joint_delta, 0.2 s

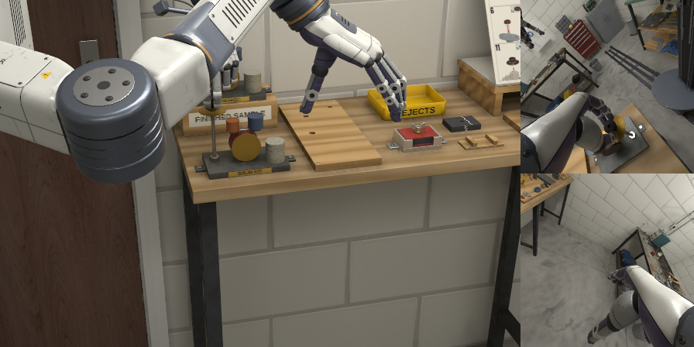R joints 82 25 -69 95 -130 92 -118, 621 -64 343, 0 0 -100, 100 0 0, 96, tips 15 -12 123, 21 106 124, 4 106 125, -13 107 122, -28 104 102. L joints -38 132 -27 107 23 40 32, 351 418 151, 1 1 -100, -22 97 0, 19, tips 15 -30 124, 24 -64 125, 6 -64 125, -10 -43 56, -22 -42 51. Torso joints 859. Base. Camera 604 -1065 757, -9 88 -46, 100 10 -2

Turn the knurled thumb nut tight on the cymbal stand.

R501500501503501502501500t500500500 L430524589430312623456485t499492498i499504499m501504498r500500500l500500500 B500500500
